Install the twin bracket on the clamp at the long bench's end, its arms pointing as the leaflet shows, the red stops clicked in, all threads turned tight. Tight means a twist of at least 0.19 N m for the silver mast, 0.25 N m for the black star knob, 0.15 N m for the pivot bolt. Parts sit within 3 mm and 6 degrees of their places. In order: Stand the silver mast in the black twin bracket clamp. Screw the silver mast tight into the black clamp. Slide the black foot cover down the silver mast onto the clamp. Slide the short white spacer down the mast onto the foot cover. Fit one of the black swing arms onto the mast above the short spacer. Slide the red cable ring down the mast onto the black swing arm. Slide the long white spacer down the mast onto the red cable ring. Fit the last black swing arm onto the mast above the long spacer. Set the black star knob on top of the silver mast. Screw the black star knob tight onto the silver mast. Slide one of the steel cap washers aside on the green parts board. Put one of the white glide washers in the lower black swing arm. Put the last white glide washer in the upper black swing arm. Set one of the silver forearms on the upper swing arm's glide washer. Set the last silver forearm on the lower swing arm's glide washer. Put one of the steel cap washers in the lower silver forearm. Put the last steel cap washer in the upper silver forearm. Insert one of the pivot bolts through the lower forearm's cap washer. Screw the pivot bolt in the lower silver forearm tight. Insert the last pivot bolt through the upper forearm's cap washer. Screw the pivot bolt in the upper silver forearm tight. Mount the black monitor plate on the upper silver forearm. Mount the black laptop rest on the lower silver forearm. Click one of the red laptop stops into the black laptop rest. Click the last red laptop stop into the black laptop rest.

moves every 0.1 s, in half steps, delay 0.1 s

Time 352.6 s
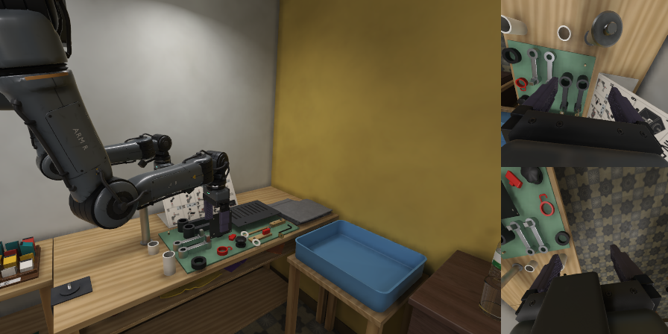C515 R473605446500600500559500420094e429551366 L406603514500600500441500580094e345555448

hold
R503502503509500496500 L485506489
R509506510523500492500 L462514472
R513506509532502488500 L443522454
R516502508534502486500 L442522448
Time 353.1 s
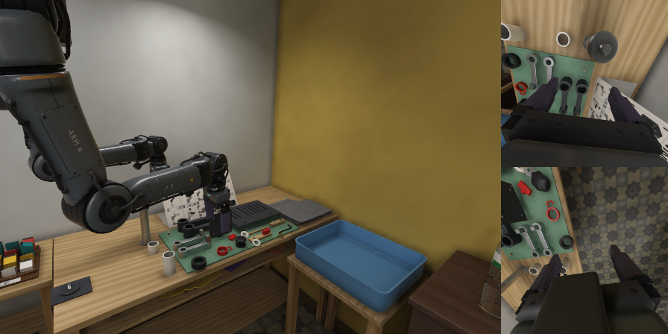C515 R474606447506599515559509420094e425553362 L399606509500600500440500580094e340555441

R520494505533502484500 L443512446
R523488503533502482500 L442502446
R524484498532502480500 L444488456
R525478494530504478500 L450474473
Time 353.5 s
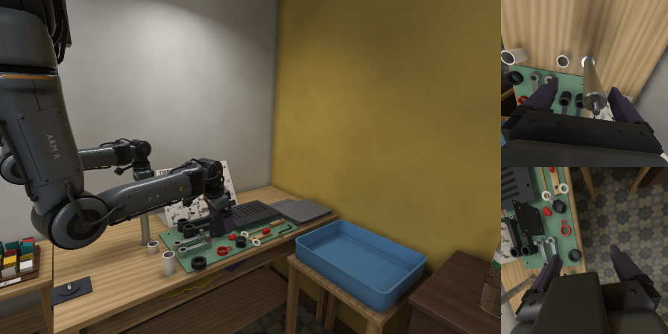C515 R478604448517592535560519422094e420554355 L388607499500600500441500580094e331553431

R527470491530504478500 L469476489
R528466489529504476500 L487490497
R529462483527504475500
R527456477524504473500
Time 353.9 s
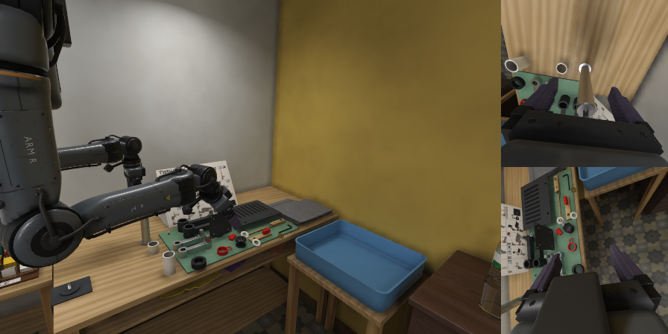C515 R485597445536576555562525425094e414555340 L382603496500600500441500580094e327551424

R526450473524506473500
R525446469524506473500
R524442465524506471500
R521438462521506470500
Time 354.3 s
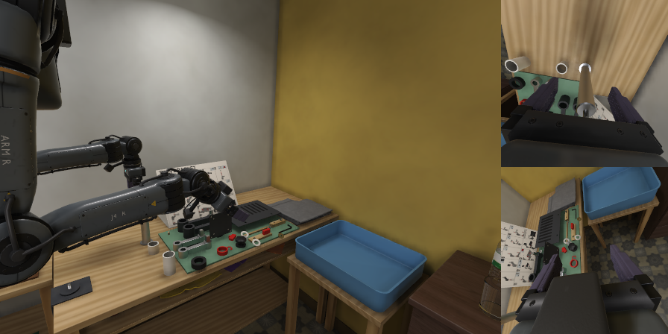C515 R490586439550558564564525427094e412554331 L382603496500600500441500580094e327551425

R517434461519506469500
R516430457519506469500
R513428453519506469500
R509424452519506467500
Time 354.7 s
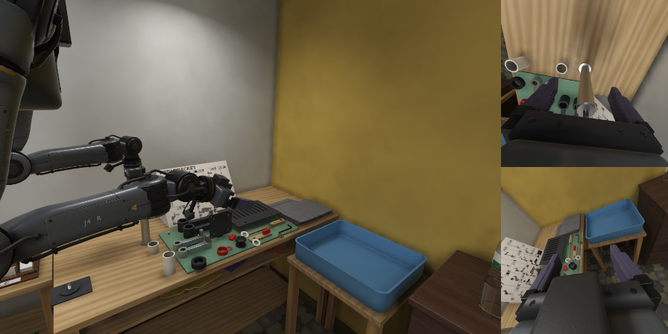C515 R494569429565532569566520428094e406550317 L382603496500600500441500580094e327551425

R505422452517504467500
R502420450517504467500
R498416449517506467500
R492414450514506466500
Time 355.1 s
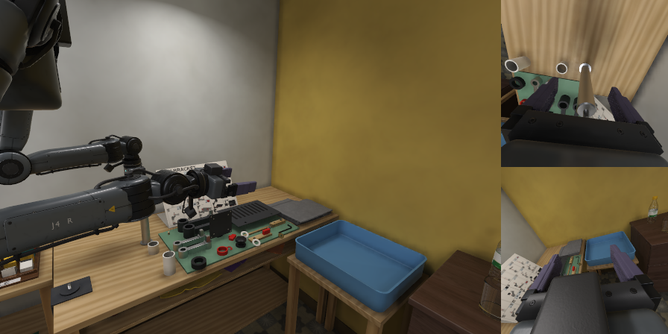C515 R494553419572509569568513428094e402546309 L382603496500600500441500580094e327551425

R488414450514506466500
R483412449514506466500
R479412449512506466500
R475412450512504466500
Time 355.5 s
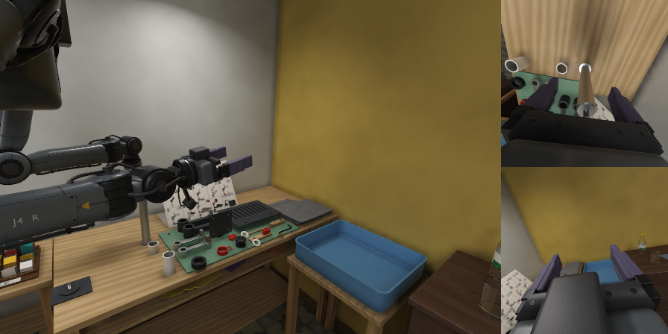C515 R491534408574483565567503425094e397540301 L382603496500600500441500580094e327551425

R474420455513504468500
R474432463510502473500
R482456476506502484500
R493482489504502493500
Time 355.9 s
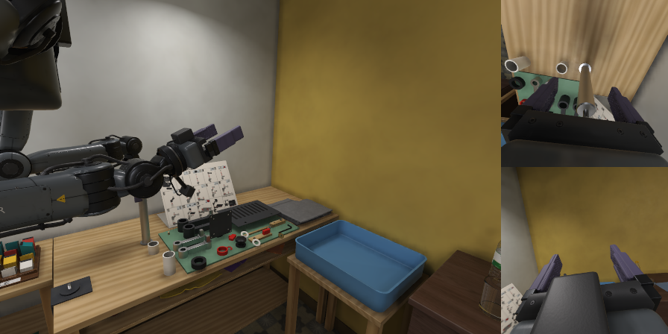C515 R485517398569462561564494424094e393533293 L382603496500600500441500580094e327551425

hold
hold
hold
B501499502
B502496506
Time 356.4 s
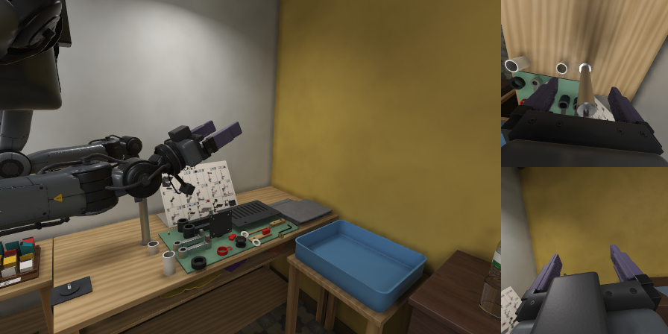C515 R485517398569461561564494423094e393533293 L382603496500600500441500580094e327551425

B505492511
B507488517
B510484523
B512480529
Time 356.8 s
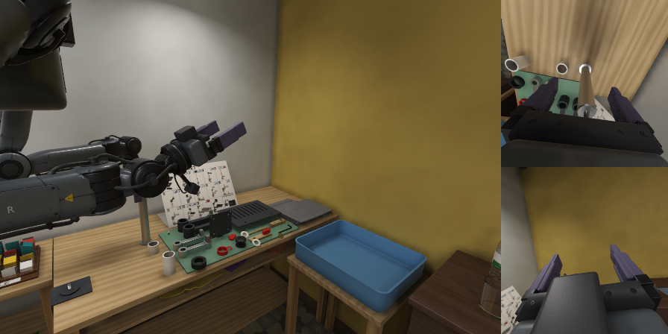C515 R488517400567461563566494425094e399533292 L382603495500600500438500578094e329551422

B515476534
B517472539
B520469544
B522467549
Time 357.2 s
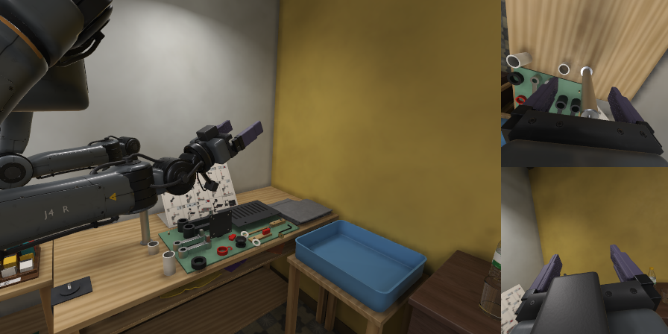C515 R497517408561461569574494433094e420533291 L382603491500600500430500572094e337551413

B524464553
B526460557
B528457562
B530455566
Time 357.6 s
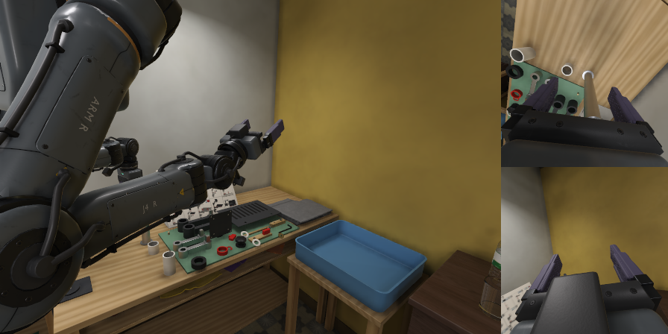C515 R511517422549461578583494445094e453533294 L384603486500600500420500560094e352551401

B532453569
B533451572
B534450575
B536448578
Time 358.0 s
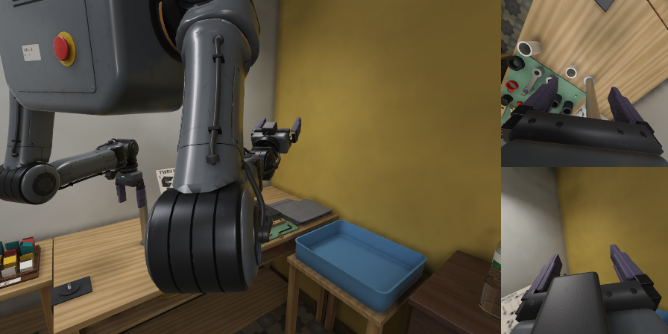C515 R524517443531461587593494464094e495533306 L387603479500600500409500541094e374551389

B537446580
B538445581
B539444583
B539443584
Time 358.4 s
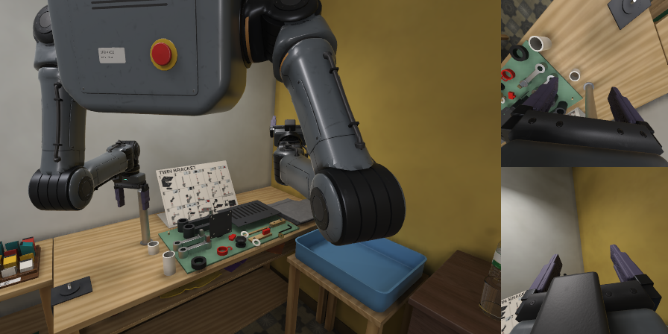C515 R534517470509461592599494488094e538533330 L392603471500600500402500518094e401551381

B539443584
B540443584
B540444584
B539444584
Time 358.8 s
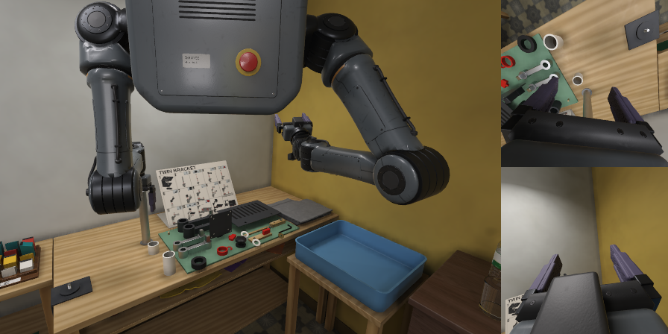C515 R537517504482461590598494517094e585533378 L400603465500600500401500489094e438551382

B538444583
B538445582
B537446579
B536448577
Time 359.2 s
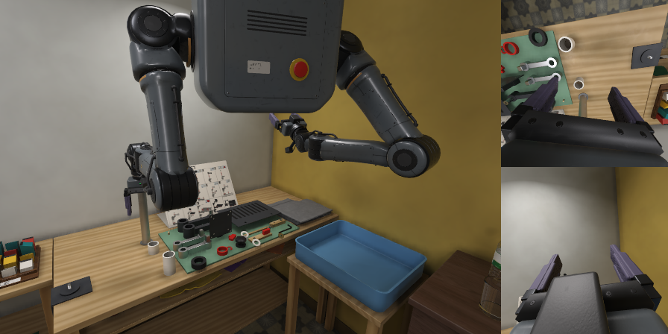C515 R532517530463461584592494538094e605533411 L408603461500600500406500467094e460551388

B535449575
B533451573
B531453569
B530456565
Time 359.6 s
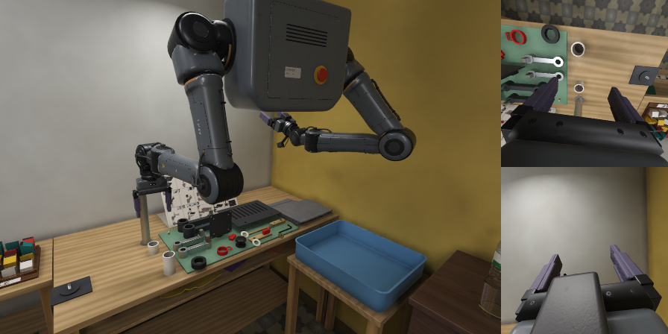C515 R521517556444461573581494559094e619533457 L416603460500600500416500446094e484551400

B528458562
B526460558
B524463553
B522467549
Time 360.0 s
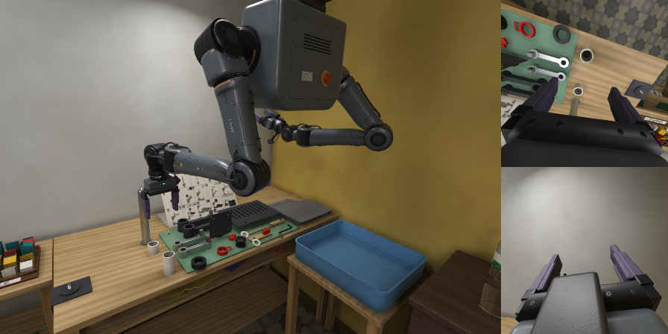C515 R506517576430461560567494574094e623533504 L424603460500600500429500429094e504551418

B519470544
B517473538
B514477533
B512481528
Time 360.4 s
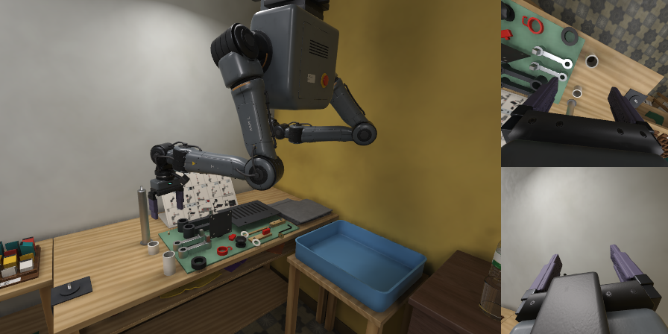C515 R496517586423461551557494582094e621533524 L428603461500600500438500422094e511551427

B510484523
B507488517
B505492511
B502496506
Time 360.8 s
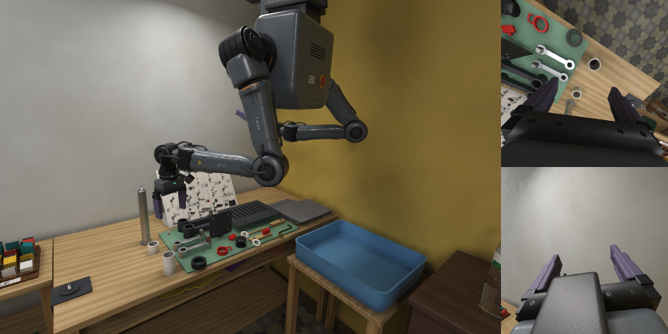C515 R489517592420461545551494586094e618533540 L430603462500600500444500417094e516551434

hold
hold
hold
hold
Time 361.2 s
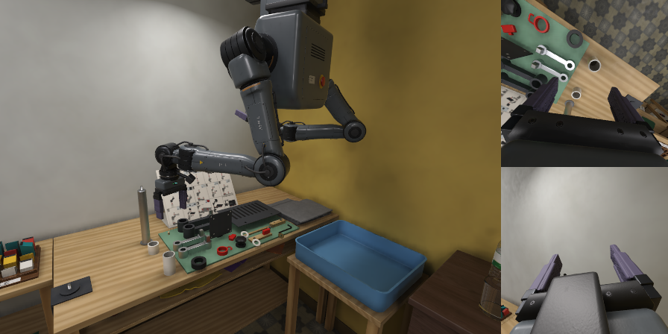C515 R488517592419461544550494586094e618533541 L431603462500600500445500417094e517551434

hold
hold
L497498503500502502500
L490496511501506504500
L483492523501510506500
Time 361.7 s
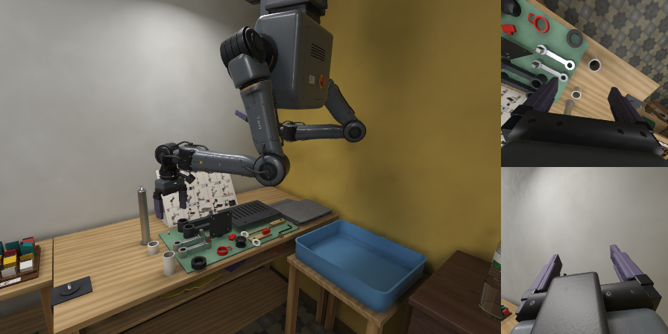C515 R488517592419461544550494586094e618533541 L430603462499600500444500417094e517551434

L473488533502516508500
L468484545503522512500
L462480557504528516500
L457474566503532520500e461506491
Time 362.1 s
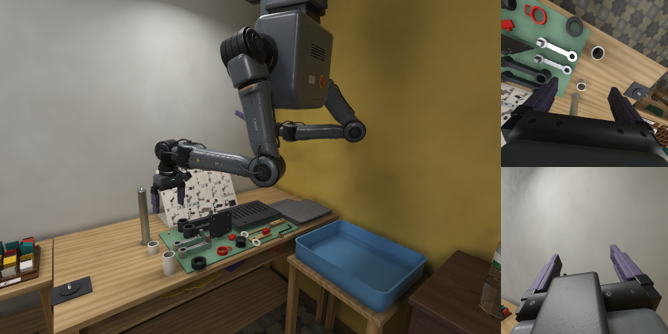C515 R488517592419461544550494586094e618533541 L425601469493600502435497424094e512552434

L453468575503536522500e452506487
L455464583504542524500
L457460593502548526500
L461454600501552531500
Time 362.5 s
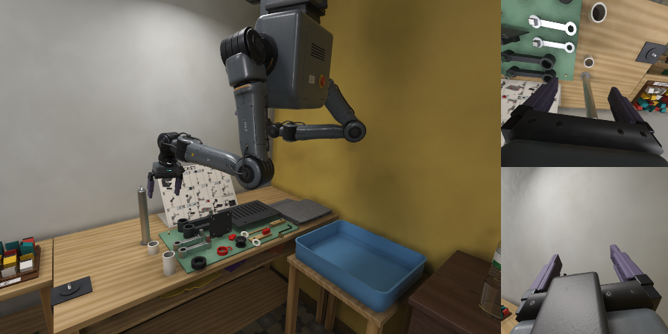C515 R488517592419461544550494586094e618533541 L415594486479597508418487445094e502553432

L466452605500554533500
L477452607498558533500
L487454606494560534500e426494491
L497456604493564537500e423490490
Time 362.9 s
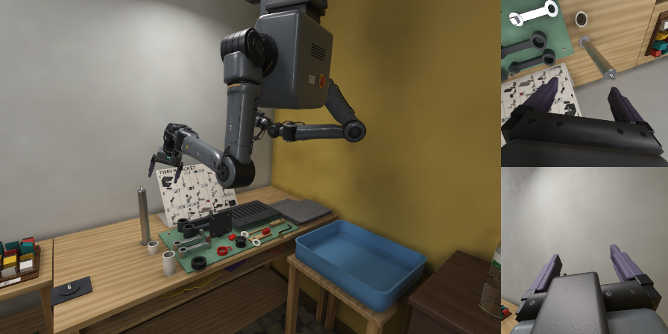C515 R488517592419461544550494586094e618533541 L408582511460589522408462488094e483553430

L508464599491566537500e423484488
L516472589487568538500e422478486
L527486576482568537500e424472484
L535502559480568536500e425468481
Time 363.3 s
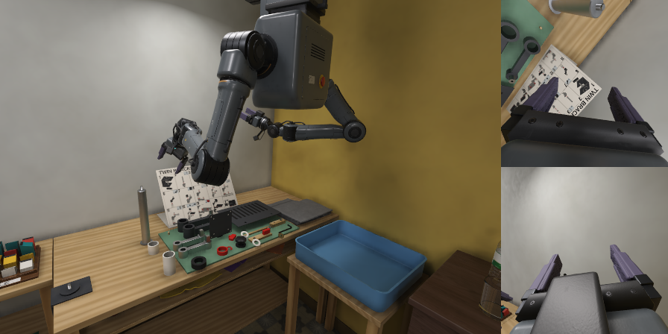C515 R488517592419461544550494586094e618533541 L409576530451580535425441529094e469550428

L542520537476566535500e430464476
L548538513471562532500e438462474
L554554487465558527500e446460472
L555566464460554522500e450460471
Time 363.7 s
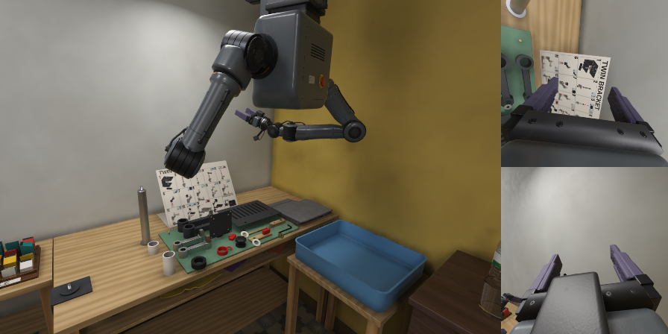C515 R488517592419461544550494586094e618533541 L420581538451574545473438573094e449539422

L553574446460550520500
L544576438461550518500e457458476
L532570447463552517500e453454487
L510556473473554515500e448454505
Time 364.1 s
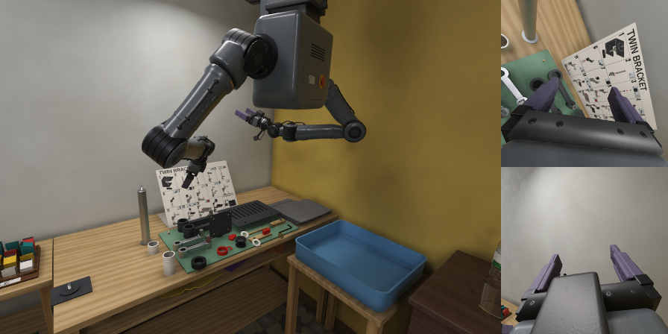C515 R488517592419461544550494586094e618533541 L429595528455579541509458590094e441532418

L492540502484550510500e445454520
L478524520490544502500e447454529
L469512526493540498500e449452535
L462506522490534494500e451450537
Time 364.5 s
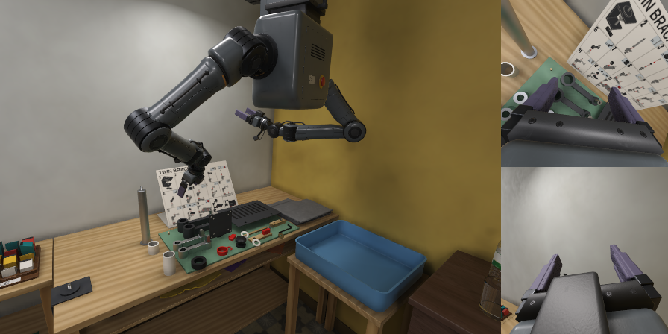C515 R488517592419461544550494586094e618533541 L428605527466582546549474583094e427519424

L459502510487528491500e456448538
L454496499485524489500e459444535
L449492486483520488500e463444532
L447488476479514489500e466444531
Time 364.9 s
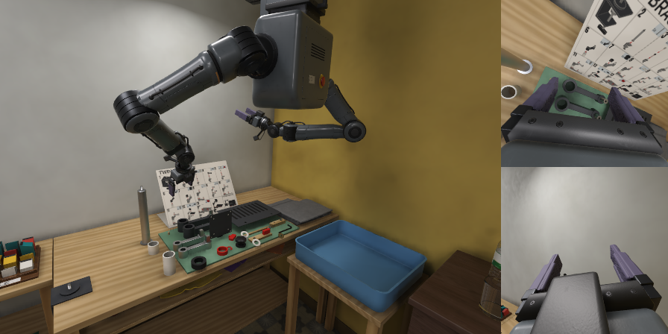C515 R488517592419461544550494586094e618533541 L419605529479587544563478574094e420510430

L445482468477508489500e470444530
L445476462477504489500e475444525
L444470458477502489500e479444522
L448466457479498491500e482446519
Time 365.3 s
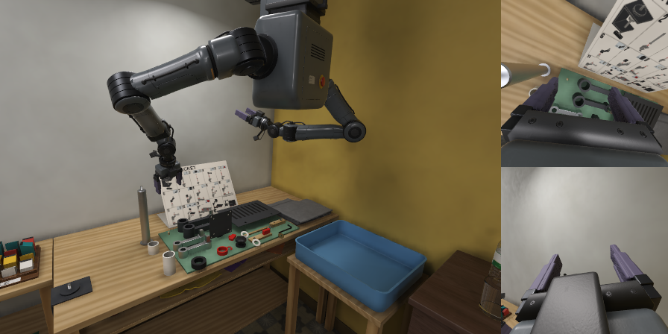C515 R488517592419461544550494586094e618533541 L407601522489595530567484572094e414498435

L450462457480494493500e485450516
L455460458480492493500e488456517
L459458461482492492500e490460517
L464460463484492494500e492460510
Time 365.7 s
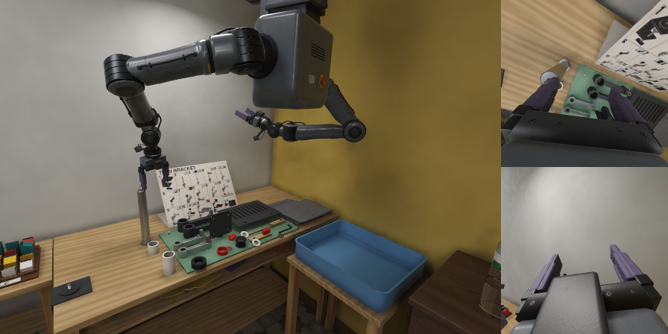C515 R488517592419461544550494586094e618533541 L396593513495599515564492576094e410487439

L469462466486492495500e493464512
L474466471488492495500e496470507
L480470476491492496500e497478505
L485478481491494498500e499482504
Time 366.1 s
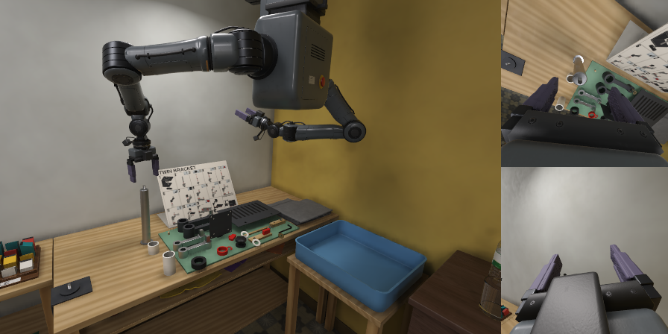C515 R488517592419461544550494586094e618533541 L389584505499600505559497581094e409479440

L488484486494496499500e499486504
L494490493496496499500
L500496498
hold
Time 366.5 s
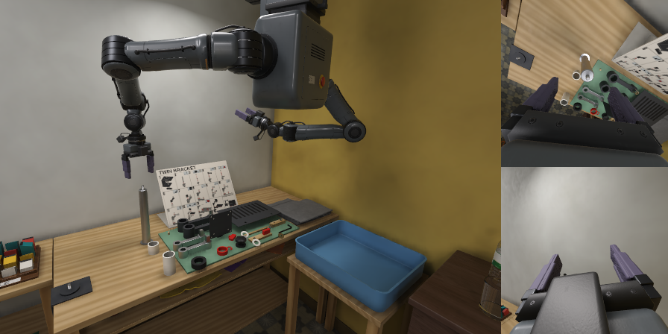C515 R488517592419461544550494586094e618533541 L387580502500600500555500583094e409476441

hold
hold
hold
R500510500e500510500 L500510500e500508498
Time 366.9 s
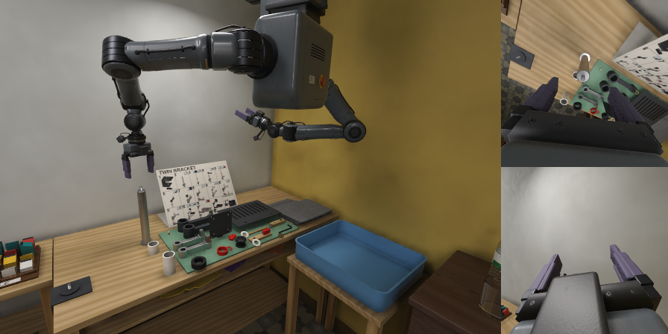C515 R488517592419461544550494586094e618533541 L387580502500600500555500583094e409476442

R500526500e500526500 L500526500e500524498
R500538500e500538500 L500538500e500538498
R500538500e500540500 L500540500e500542498
R500532500e500536500 L500534500e500534498
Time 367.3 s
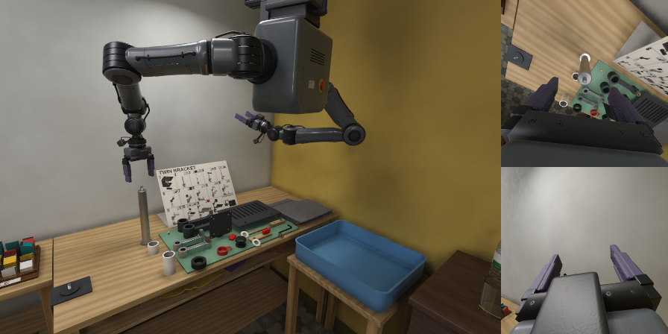C515 R488522592419461544550494586094e618538541 L387586502500600500555500583094e409481442

R500518500e500520500 L500518500e500518498
hold
hold
hold
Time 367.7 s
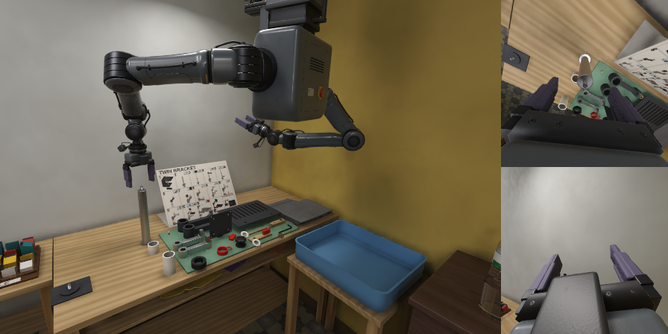C515 R488526592419461544550494586094e618543541 L387590502500600500555500583094e409486441

hold
hold
hold
hold
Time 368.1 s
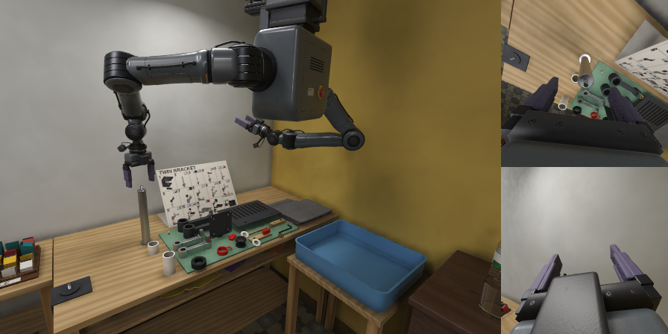C515 R488526592419461544550494586094e618543541 L387590502500600500555500583094e409486441

hold
L499528502500500500468
L499554504
L501564504502502500500
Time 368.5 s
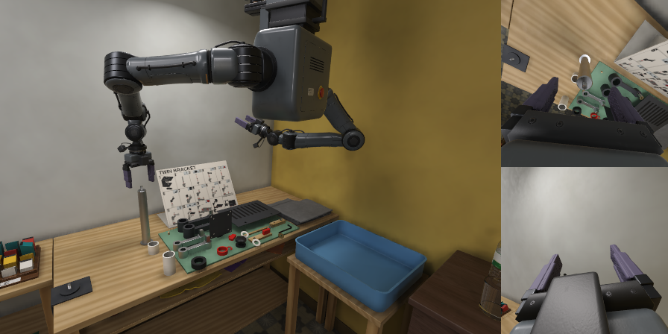C515 R488526592419461544550494586094e618543541 L386594503500600500555500583094e409489444

L498560500
L500550498500500500500
L500536500
L500518502
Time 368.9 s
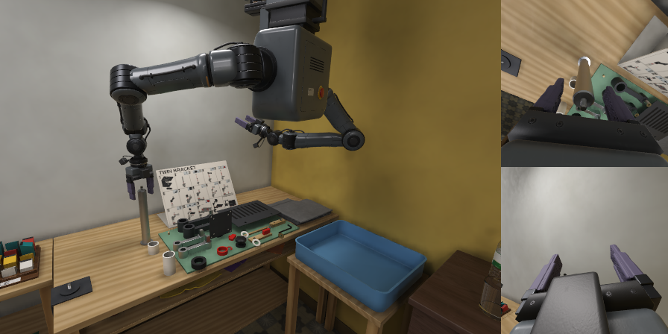C515 R488526592419461544550494586094e618543541 L387606503500600500556500583062e410495447

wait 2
L500500500500500500460
L498500500500500500460
L500500500500500500460
hold
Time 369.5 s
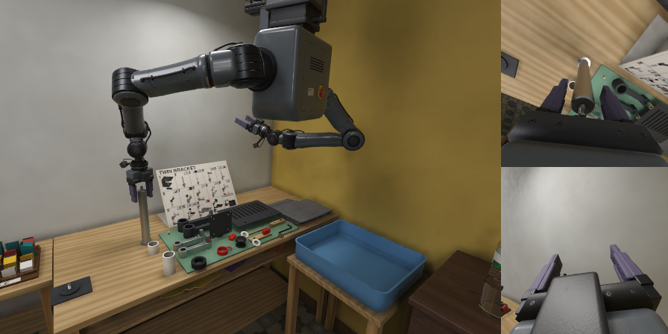C515 R488526592419461544550494586094e618543541 L386608503500600500556500583062e410496447

hold
L500500500500500500460
L500500500500500500463
hold
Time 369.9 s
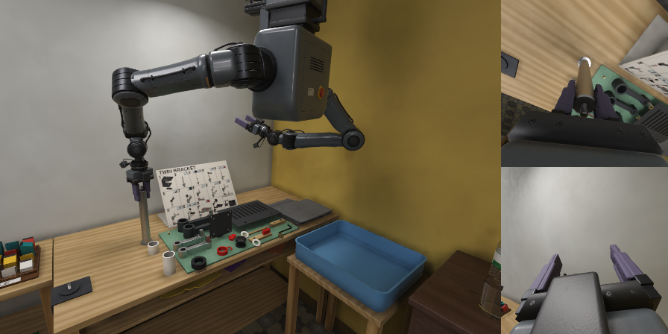C515 R488526592419461544550494586094e618543541 L387608503500600500556500583035e410496447

hold
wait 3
L497478497
L495458489500496500500
L482458467500486500500
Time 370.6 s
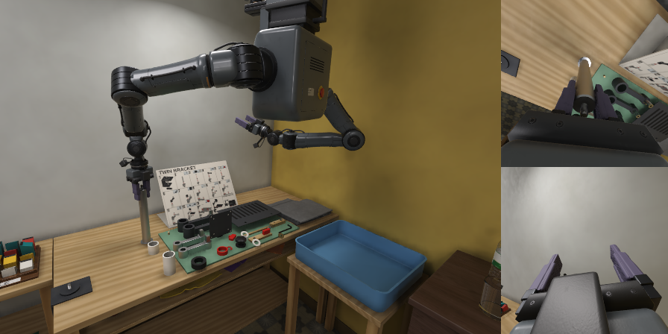C515 R488526592419461544550494586094e618543541 L387605502500600500555500583035e410495446

L471474441500474500500
L465486424500468500500
L462492421500466500500
L463494418500464500500e507490445
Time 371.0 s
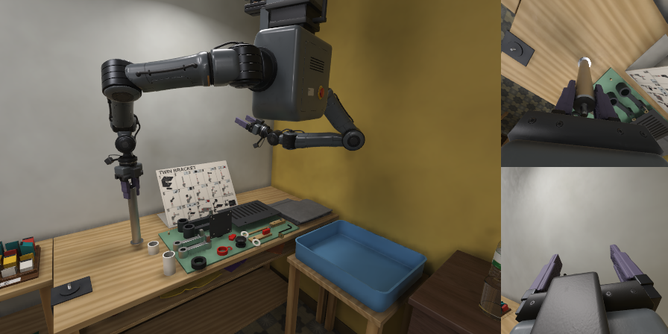C515 R488526592419461544550494586094e618543541 L380600489500600500538500593035e410492435

L464494414500464500500
L464492414500464500500
L467492415500464500500
L469492415498464500500
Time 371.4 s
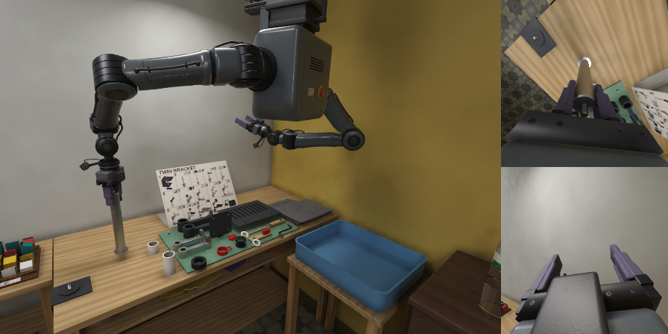C515 R488526592419461544550494586094e618543541 L372599471500600501511499599035e412490423

L473492414499464502500
L473490414500464502500
L474492412500466500500
L474494412500466500500
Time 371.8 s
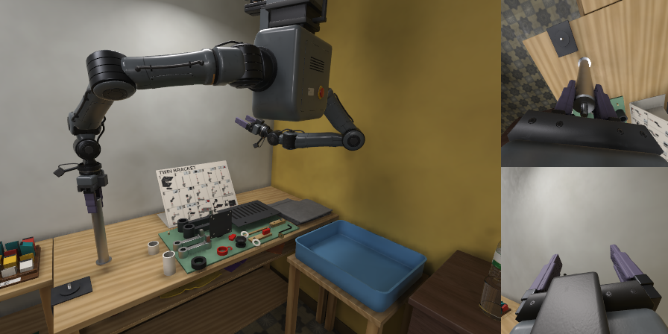C515 R488526592419461544550494586094e618543541 L365598449500600500480500598035e416490410

L477498415499464502500
L481500422499468502500
L484502436500476500500
L489500464500486500500
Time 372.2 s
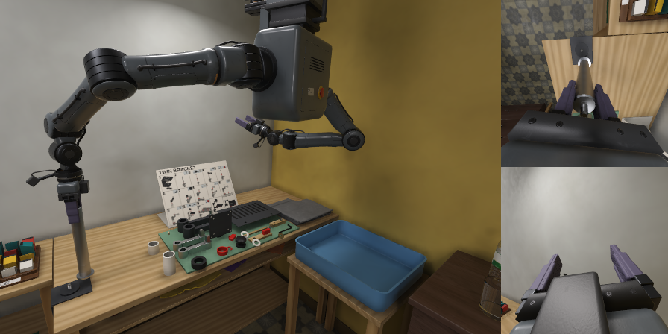C515 R488526592419461544550494586094e618543541 L361598432499600500458499591035e419490404

hold
hold
L500496500500500500500
hold
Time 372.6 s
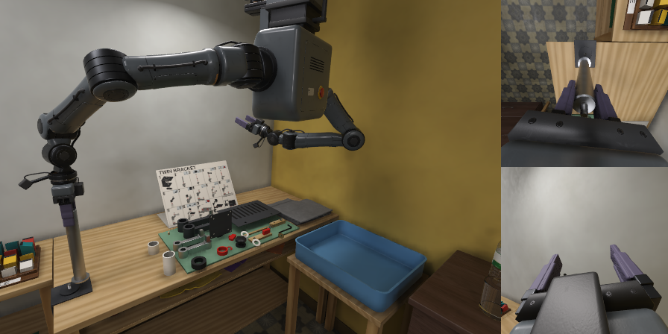C515 R488526592419461544550494586094e618543541 L360598431499600500456500590035e419491404

hold
hold
L479500489
L461502477
L464502478
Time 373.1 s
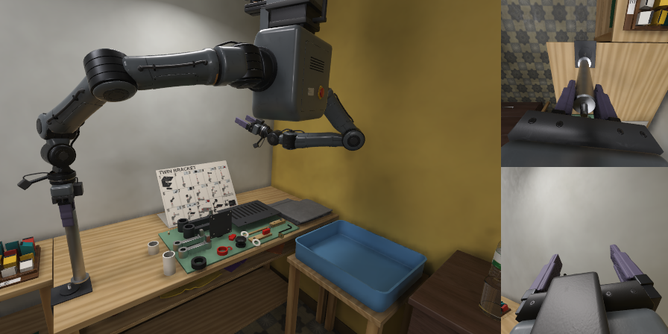C515 R488526592419461544550494586094e618543541 L359598430499600500456499590035e418491405

L476502485
L488502493
L496500499
L500502500
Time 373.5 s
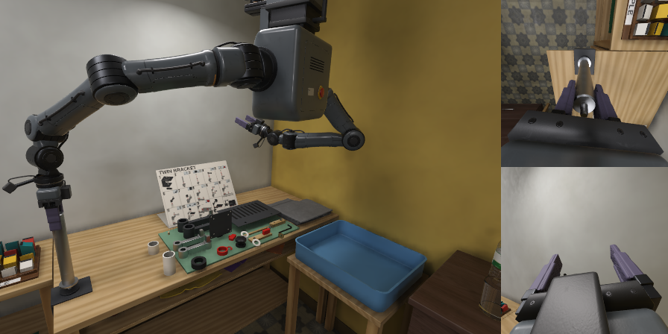C515 R488526592419461544550494586094e618543541 L353599426499600500456499590035e416493410

L500502500
L500502500
L498502500
L498502499
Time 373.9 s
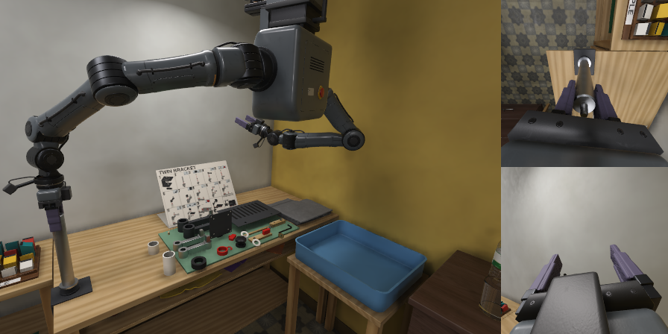C515 R488526592419461544550494586094e618543541 L353600427499600500456499590035e416493410

L498502499
hold
hold
L500496500
